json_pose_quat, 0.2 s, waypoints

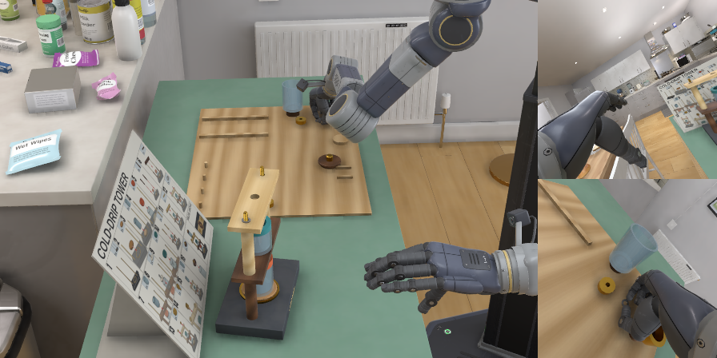R -156 -639 3, 0 -1 -100, -64 -76 0, 3, tips 17 33 106, 18 58 107, 7 44 73, -10 40 65, -21 39 59. L 712 -67 289, 26 -68 -69, -43 56 -71, 96, tips 15 12 123, 21 -106 124, 4 -106 125, -13 -107 122, -28 -104 102. Base. Camera 1501 203 1013, -72 -44 -54, -50 86 -3
{"right": {"position": [-0.156, -0.639, 0.003], "rotation": [0.003, 0.939, -0.343, 0.000], "gripper": 0.003, "thumb": [0.017, 0.033, 0.106], "index": [0.018, 0.058, 0.107], "middle": [0.007, 0.044, 0.073], "ring": [-0.010, 0.040, 0.065], "little": [-0.021, 0.039, 0.059]}, "left": {"position": [0.712, -0.067, 0.289], "rotation": [0.030, -0.258, 0.882, -0.392], "gripper": 0.096, "thumb": [0.015, 0.012, 0.123], "index": [0.021, -0.106, 0.124], "middle": [0.004, -0.106, 0.125], "ring": [-0.013, -0.107, 0.122], "little": [-0.028, -0.104, 0.102]}, "base": [0.000, 0.000, 0.000]}

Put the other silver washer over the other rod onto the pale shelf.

{"right": {"position": [-0.156, -0.639, 0.011], "rotation": [-0.001, 0.940, -0.342, 0.001], "gripper": 0.001, "thumb": [0.018, 0.037, 0.105], "index": [0.019, 0.053, 0.106], "middle": [0.007, 0.044, 0.067], "ring": [-0.010, 0.040, 0.060], "little": [-0.021, 0.040, 0.054]}, "left": {"position": [0.711, -0.066, 0.289]}}
